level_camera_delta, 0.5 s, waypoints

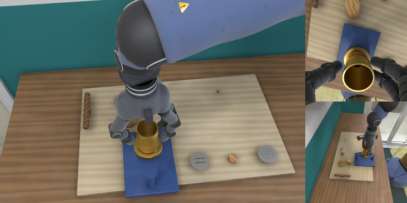R -24 602 344, 1 100 0, 96 -1 28, 56, tips 0 -40 177, 15 39 178, -15 39 178. Camera 1551, -1 81 59, 100 1 0

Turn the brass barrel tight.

R502499499499385500493t500505500i500495500m500494500
